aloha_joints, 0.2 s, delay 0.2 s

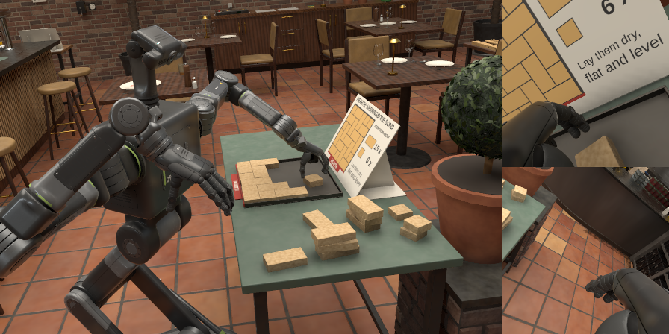R joints 108 81 -59 128 -78 91 -149, 331 -289 349, 0 0 -100, 94 35 0, 96, tips 15 -12 123, 21 106 124, 4 106 125, -13 107 122, -28 104 102. L joints 77 106 -98 124 40 -57 84, 311 533 52, 1 0 -100, -70 -71 0, 74, tips 15 -2 125, 23 -91 125, 6 -92 125, -10 -40 66, -22 -39 60. Torso joints 269. Base. Camera 783 -969 783, -40 82 -41, 91 41 -7
[1.340, 1.857, -1.711, 2.164, 0.692, -0.990, 1.471, 0.77, 0.015, -0.002, 0.125, 0.023, -0.091, 0.125, 0.006, -0.092, 0.125, -0.010, -0.040, 0.066, -0.022, -0.039, 0.060, 1.882, 1.414, -1.030, 2.240, -1.359, 1.588, -2.596, 1.00, 0.015, -0.012, 0.123, 0.021, 0.106, 0.124, 0.004, 0.106, 0.125, -0.013, 0.107, 0.122, -0.028, 0.104, 0.102, 0.269, 0.000, 0.000, 0.000]

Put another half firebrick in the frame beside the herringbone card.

[1.333, 1.851, -1.726, 2.157, 0.671, -0.977, 1.484, 0.71, 0.015, -0.006, 0.125, 0.023, -0.086, 0.125, 0.006, -0.086, 0.125, -0.010, -0.040, 0.066, -0.021, -0.039, 0.060, 1.882, 1.414, -1.030, 2.240, -1.359, 1.588, -2.596, 1.00, 0.015, -0.012, 0.123, 0.021, 0.106, 0.124, 0.004, 0.106, 0.125, -0.013, 0.107, 0.122, -0.028, 0.104, 0.102, 0.269, 0.000, 0.000, 0.000]
